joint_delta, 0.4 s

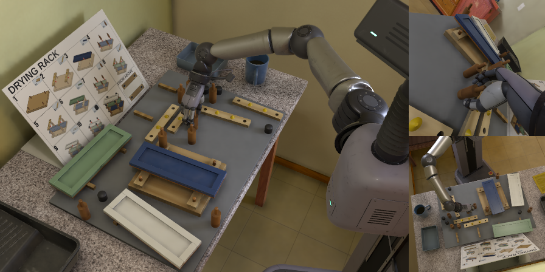R joints 100 72 57 72 -39 -62 -88, 480 -363 57, 0 0 -100, 37 93 0, 37, tips 12 14 104, 20 64 105, 5 64 105, -8 34 55. Torso joints 718. Base. Camera 345 574 1055, 7 -65 -75, -99 -12 1

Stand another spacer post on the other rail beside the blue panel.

R500500500500500500500486t500507500i500492501m500491500r500500500 B500500500
